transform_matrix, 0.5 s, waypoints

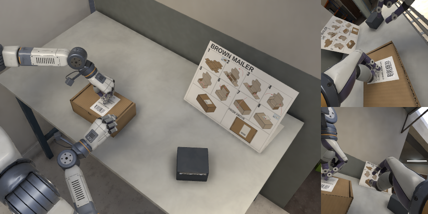R 479 -60 166, 88 2 -47, 46 -19 87, 7, tips 15 31 124, 16 63 126, 6 44 74, -10 40 66, -21 39 60. L 571 77 100, 1 0 -100, -28 96 0, 0, tips 16 -49 117, 26 -47 125, 6 -36 120, -10 -42 60, -22 -40 55. Base. Camera -1 -675 1219, 48 38 -79, 63 -78 0
right matrix: 0.071 0.461 0.885 0.479 0.983 -0.185 0.018 -0.060 0.172 0.868 -0.466 0.166; gripper: 0.007; thumb: 0.015 0.031 0.124; index: 0.016 0.063 0.126; middle: 0.006 0.044 0.074; ring: -0.010 0.040 0.066; little: -0.021 0.039 0.060
left matrix: -0.959 -0.282 0.008 0.571 -0.282 0.959 0.003 0.077 -0.009 0.001 -1.000 0.100; gripper: 0.000; thumb: 0.016 -0.049 0.117; index: 0.026 -0.047 0.125; middle: 0.006 -0.036 0.120; ring: -0.010 -0.042 0.060; little: -0.022 -0.040 0.055
base: 0.000 0.000 0.000

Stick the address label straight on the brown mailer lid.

right matrix: 0.079 0.459 0.885 0.492 0.982 -0.189 0.010 -0.115 0.172 0.868 -0.466 0.183; index: 0.016 0.062 0.126; middle: 0.006 0.043 0.074; little: -0.021 0.039 0.059
left matrix: -0.960 -0.282 0.007 0.571 -0.281 0.960 0.003 0.077 -0.007 0.001 -1.000 0.089; thumb: 0.009 -0.041 0.119; index: 0.029 -0.052 0.126; middle: 0.000 -0.049 0.128; little: -0.021 -0.040 0.055
